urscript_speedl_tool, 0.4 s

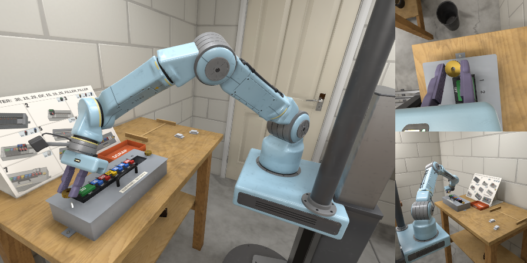R -297 312 376, -21 79 -57, -94 0 35, 25. Camera 1325, 2 37 93, 100 -6 0

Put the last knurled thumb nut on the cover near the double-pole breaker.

speedl(in_tool([-0.010, -0.004, 0.011, 0.00, 0.00, 0.00]), a=5)
rq_move(255)
